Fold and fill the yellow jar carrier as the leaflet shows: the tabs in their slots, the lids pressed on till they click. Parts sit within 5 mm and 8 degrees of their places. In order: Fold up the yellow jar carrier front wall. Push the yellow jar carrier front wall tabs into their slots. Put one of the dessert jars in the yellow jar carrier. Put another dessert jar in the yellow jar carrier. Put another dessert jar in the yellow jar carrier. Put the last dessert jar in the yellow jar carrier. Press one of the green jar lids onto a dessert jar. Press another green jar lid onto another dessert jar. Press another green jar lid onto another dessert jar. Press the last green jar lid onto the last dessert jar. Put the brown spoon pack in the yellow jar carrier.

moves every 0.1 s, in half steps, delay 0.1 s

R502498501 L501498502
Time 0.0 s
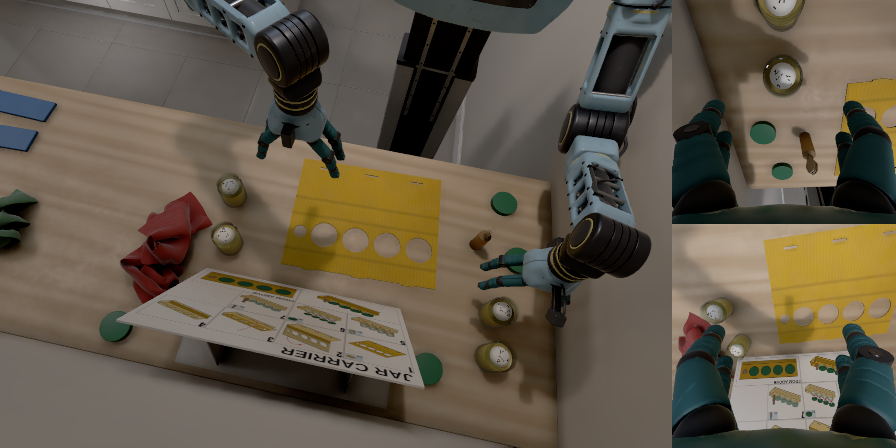C567 R495636340500600500596500473112t519434631i519566631m481566631r481434631e451590402 L597664290500600500404500527112t519566631i519434631m481434631r481566631e628635355

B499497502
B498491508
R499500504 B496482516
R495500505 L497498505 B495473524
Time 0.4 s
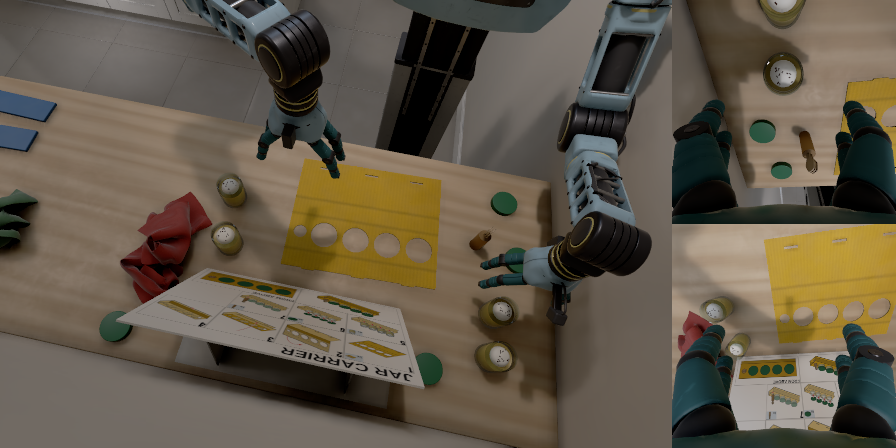C567 R495636339500600500597500475112t519434631i519566631m481566631r481434631e450590401 L597664291500600500403500525112t519566631i519434631m481434631r481566631e627635356

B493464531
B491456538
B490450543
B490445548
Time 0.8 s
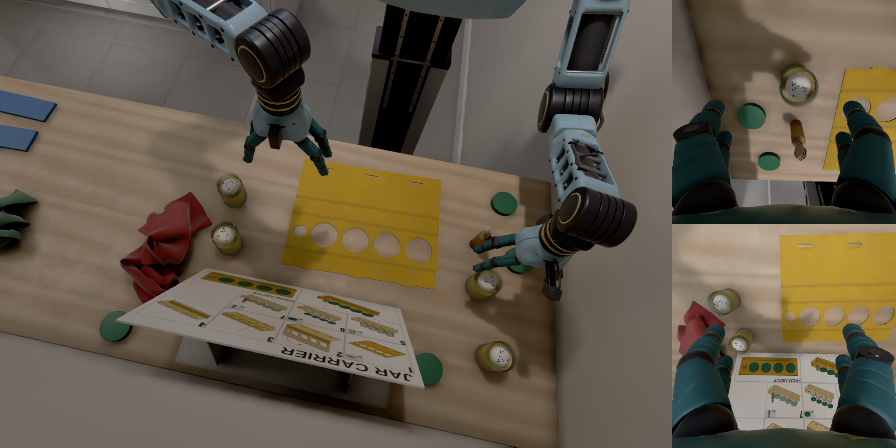C567 R489636340500600500599500485112t519434631i519566631m481566631r481434631e439590397 L595664302500600500401500515112t519566631i519434631m481434631r481566631e620635368

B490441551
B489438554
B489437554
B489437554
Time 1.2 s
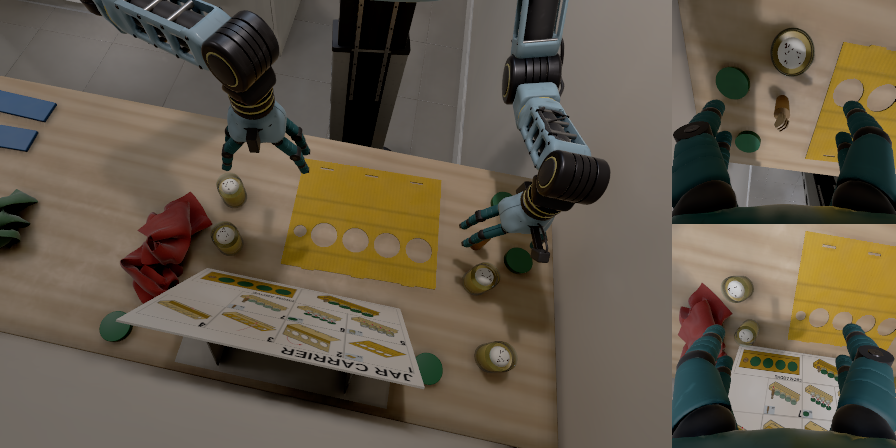C567 R479636338500600500600500500112t519434631i519566631m481566631r481434631e422590387 L591664317500600500400500500112t519566631i519434631m481434631r481566631e605635386

B490439552
B490442550
B490447546
B491453541
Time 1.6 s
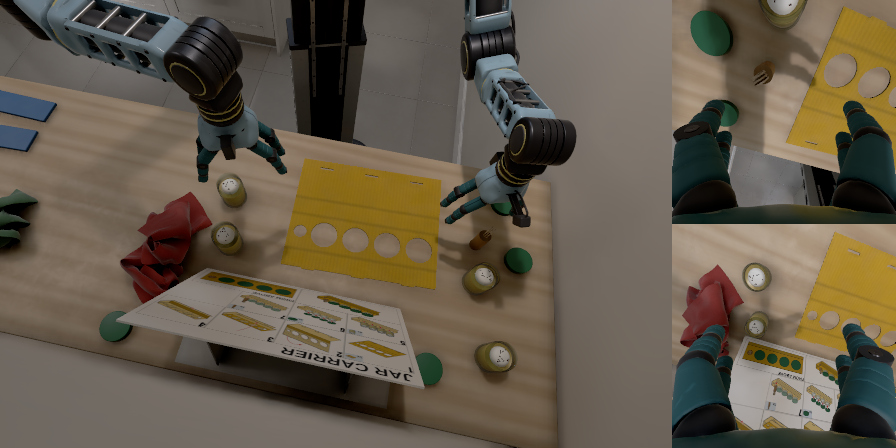C567 R470636334500600500599500516112t519434631i519566631m481566631r481434631e406590373 L583664331500600500401500484112t519566631i519434631m481434631r481566631e587635401

B492460535
L505500503 B494468528
B495477520
B497486512
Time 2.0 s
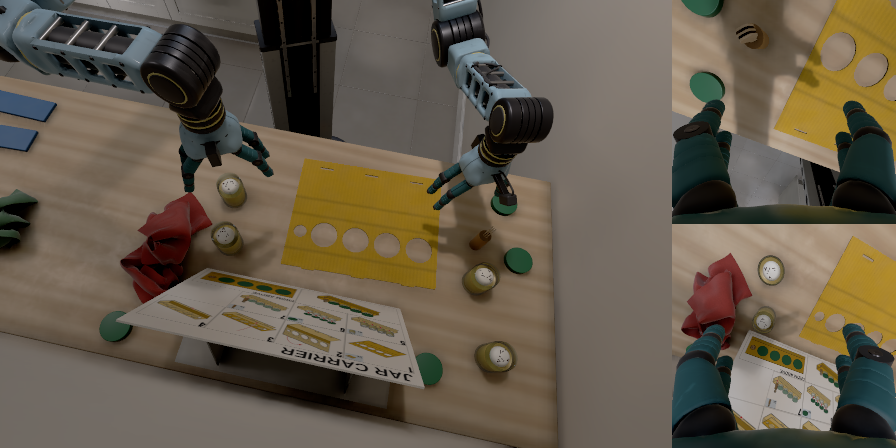C567 R464636331500600500597500525112t519434631i519566631m481566631r481434631e396590363 L577664339500600500403500475112t519566631i519434631m481434631r481566631e573635410

hold
hold
B500500500
R501504502 L501504502
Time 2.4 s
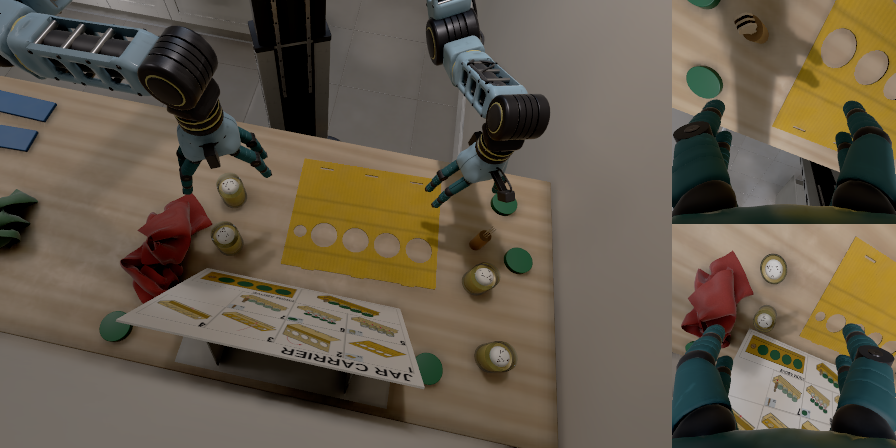C567 R464636331500600500596500527112t519434631i519566631m481566631r481434631e395590361 L577664340500600500404500473112t519566631i519434631m481434631r481566631e570635412

R497518503e500518500 L497518503e499516498
R497538503e502536499 L497536503e499534498
R499552502e502552499 L499552502e499548498
R501556502e502556499 L502556501e499552498
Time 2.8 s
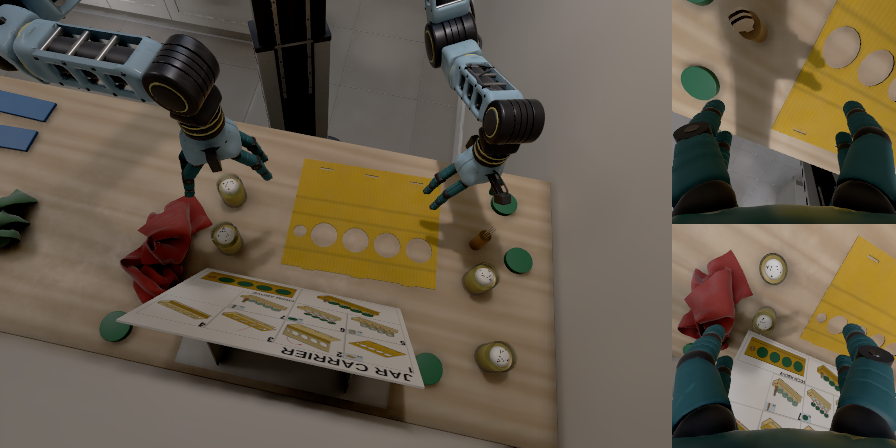C567 R464640331500600500596500527112t519434631i519566631m481566631r481434631e394593361 L577668340500600500404500473112t519566631i519434631m481434631r481566631e570637412

R502550501e502554499 L502552501e499552498
R501536502e501544498 L501536502e501544496
hold
hold
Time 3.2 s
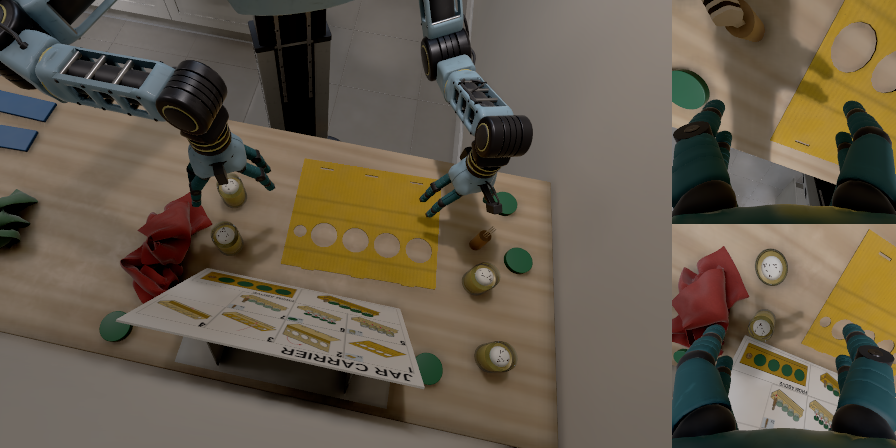C567 R464648331500600500596500527112t519434631i519566631m481566631r481434631e394602361 L577676340500600500404500473112t519566631i519434631m481434631r481566631e570646412

hold
L501500504
hold
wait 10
R514500498502492499500t500504500i500496500m500496500r500504500 L496500499500502500500t500495500i500505500m500505500r500495500
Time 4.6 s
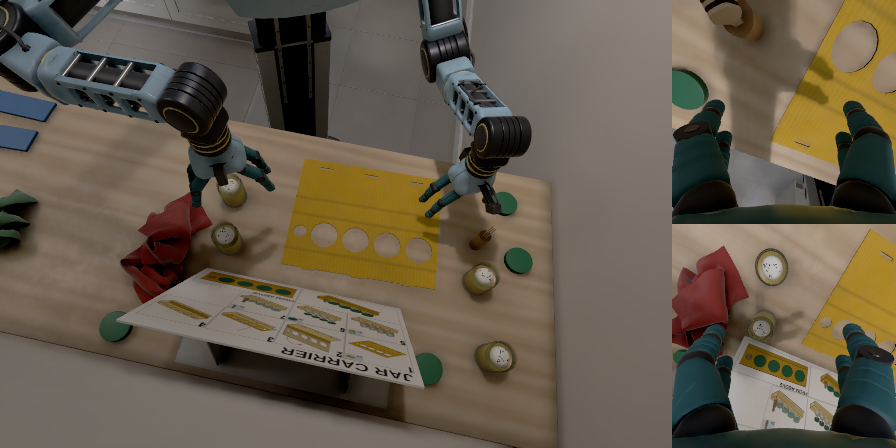C567 R464649331500600500596500527112t519434631i519566631m481566631r481434631e394603361 L577677340500600500404500473112t519566631i519434631m481434631r481566631e570648412

R527504493501484498500t500512500i500488500m500488500r500512500 L493502496500504500500t500488500i500512500m500512500r500488500
R544506488503474497500t500512500 L487502491500506500500t500488500i500512500m500512500r500488500
R554508484503470495500t500511500i500489500m500489500r500511500 L484504488500508500500t500489500i500511500m500511500r500489500
R559508482505466495500t500511500i500490500m500490500r500511500 L481504484500508500500t500489500i500511500m500511500r500489500
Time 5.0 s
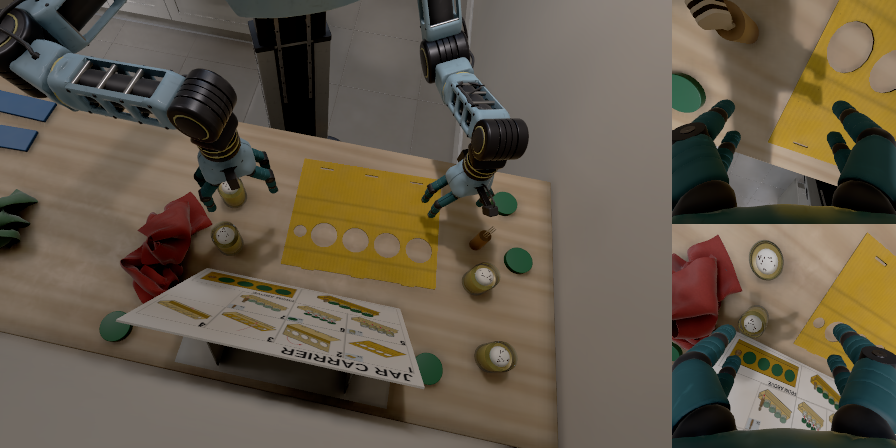C567 R469650329501600502593498536093t519446631i519555632m481555632r481445632e398604359 L575677339500600501403500475093t519554631i519445631m481445631r481555631e570647411

R559508480505464495500t500511500i500489500m500489500r500511500 L477506483498510501500t500489495i500511497m500511497r500489497
R559508480505464495500t500511500i500489500m500489500r500510500 L472506481498512501500t500489489i500511492m500511492r500489492
R559508482503464495500t500511500i500490500m500490500r500510500 L469508477498514501500t500484482i500514485m500514485r500486485
R561510481503464495500t500511500i500489500m500489500r500511500 L469508475500516500500t500486485i500515483m500515483r500485483
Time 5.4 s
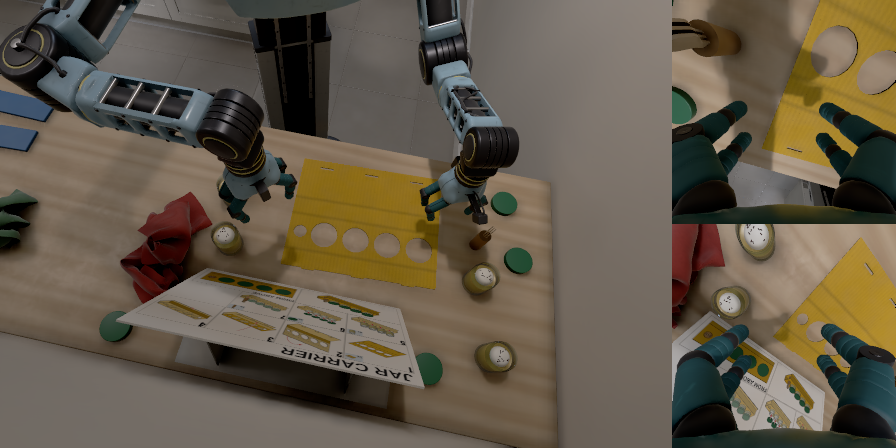C567 R479651325503600506584494555067t519460631i519543632m481543632r481457632e407605354 L571678336500600500402500482064t519539624i519459627m481459627r481541627e568646409

R561510481503464495500t500512500i500489500m500489500r500511500 L466508474500516500500t500491490i500512486m500512486r500488486
R561510480505466495500t500505499i500489499m500489499r500511499 L464508472500516500500i500505494m500505494r500495494
R559510480505466495500t500504499i500495499m500495499r500505499 L463508471498518501500i500503497m500503497r500497497
R555512481503466495500t500501500 L461508471498518501500t500497498i500505498m500505498r500495498
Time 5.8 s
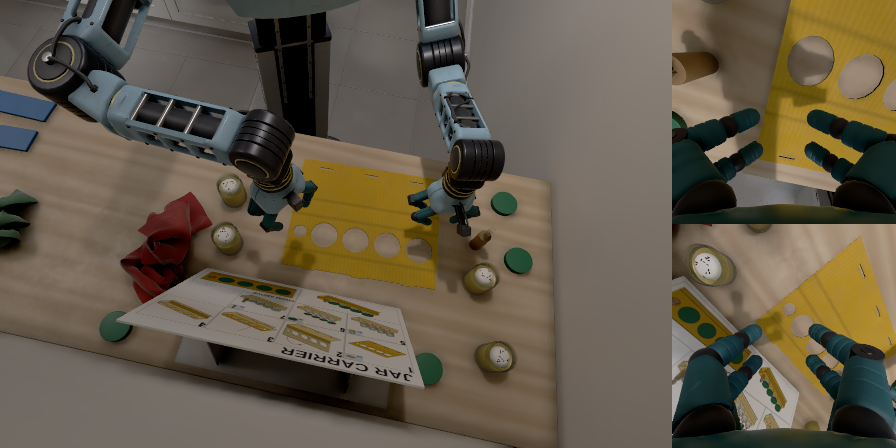C567 R489653322504599510570490570043t519471631i519531631m481531631r481469631e417606350 L566680331500600501400500491038t519526611i519472612m481472612r481528612e566644405

R551514482502464493500t500506499i500493499m500493499r500507499 L463508471498518501500t500500501i500502498m500502498r500498498
R547518481502464493500t500501500i500497500m500497500r500503500 L463508471498516501500t500501500i500500499m500500499r500500499
R542522480503464495500t500506499i500491499m500491499r500509499 L464508472498516501500t500501501
R538526481503464495500t500498501i500501501m500501501r500499501 L466508474498516501500
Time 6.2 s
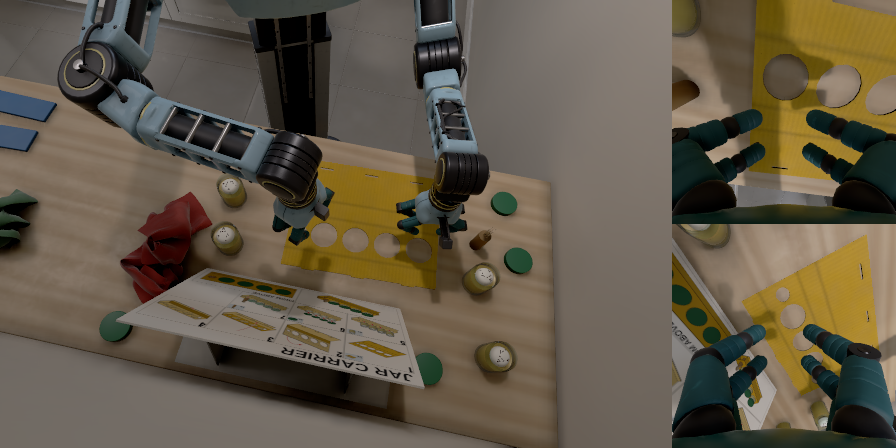C567 R498656318505599514554486583036t519475630i519526631m481526631r481474631e427607348 L559682325500600500400500501036t519526611i519474611m481474611r481526611e563642401

R536530480503466495500 L467508476498516501500
R533540477503466495500 L471506479500514500500
R531550475503468495500t500499500 L472506481500512500500
R524560473503470495500 L477504483498510501500
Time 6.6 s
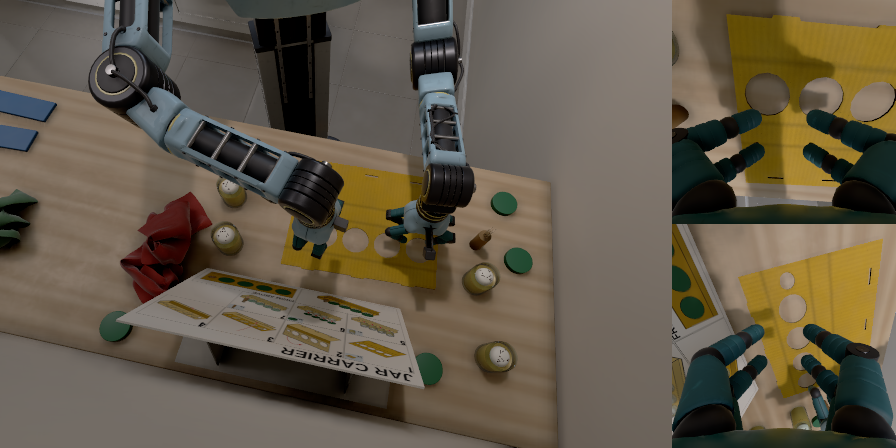C567 R504662314504598517535482592038t519473631i519527631m481527631r481473631e437608348 L554683321500600500401500510036t519526611i519474611m481474611r481526611e560639397

R518566474503470495500 L482504486498508501500
R509558479501476496500 L485502490498508501500
R502546485501482498500 L488502493
R498528492499490498500
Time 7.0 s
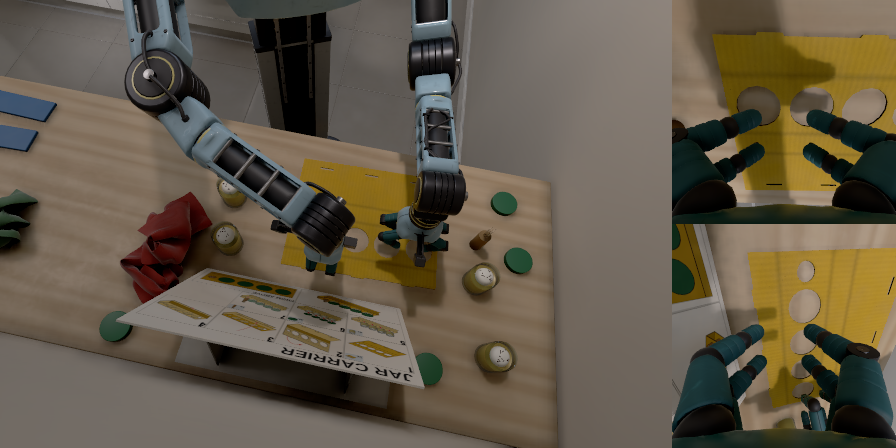C567 R507672310503598521519479596038t519473631i519527631m481527631r481473631e448610349 L551684318500600500401500515036t519526611i519474611m481474611r481526611e558636395

hold
hold
hold
hold
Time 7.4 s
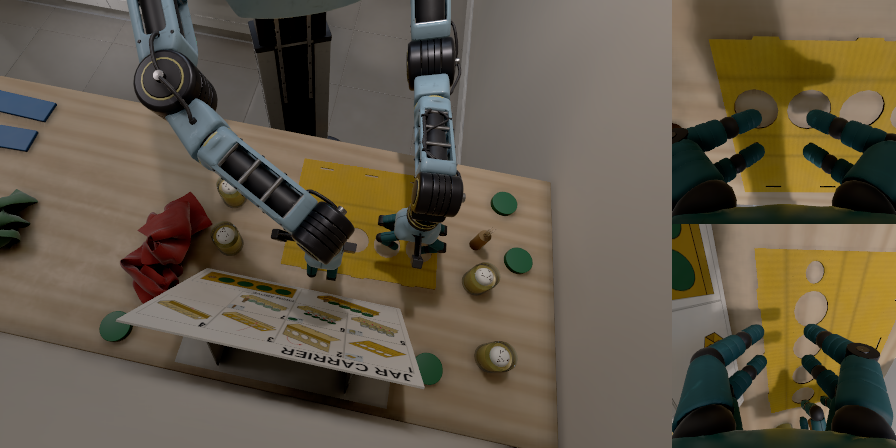C567 R507675309503598521516479596038t519473631i519527631m481527631r481473631e450611350 L550684317500600500401500516036t519526611i519474611m481474611r481526611e557636394

hold
hold
R499498504 L499496504
hold
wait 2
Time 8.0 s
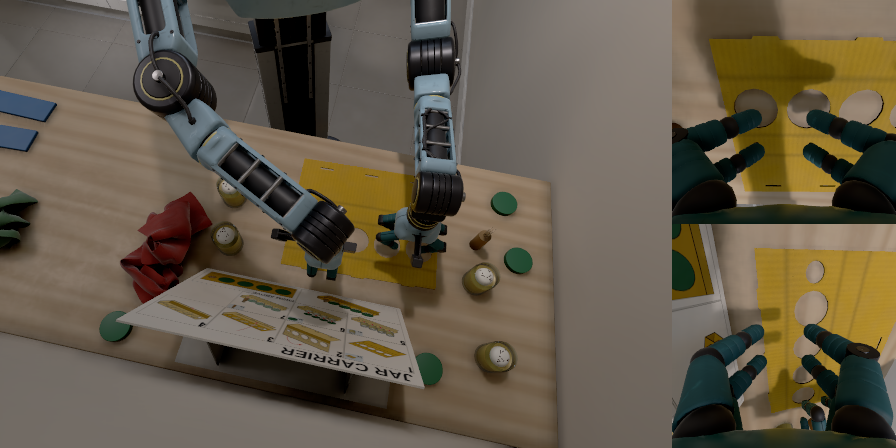C567 R507675309503598521516479596038t519473631i519527631m481527631r481473631e450611350 L550684318500600500401500516036t519526611i519474611m481474611r481526611e557636394

R502502508 L502516506
R505504509500498500500 L504534507
R505504509 L506556509
L506566509
L504562507
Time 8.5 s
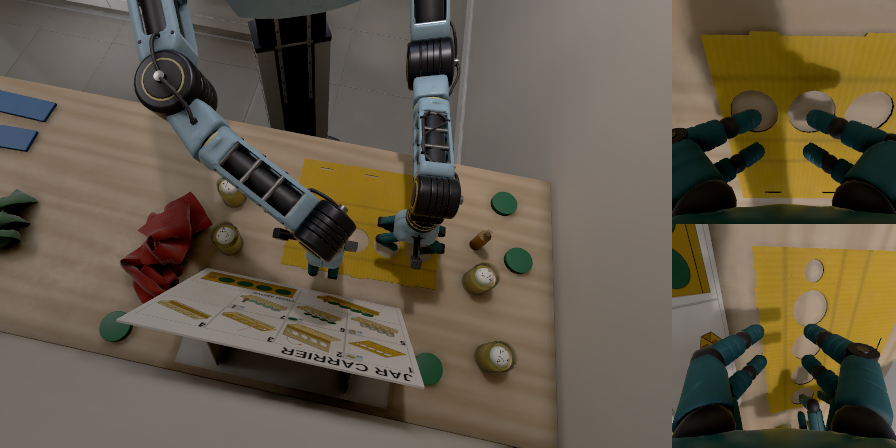C567 R508675310503598521515479597038t519473631i519527631m481527631r481473631e450611350 L550689318500600500401500516036t519526611i519474611m481474611r481526611e557637395

L502548506
L499528504
hold
hold
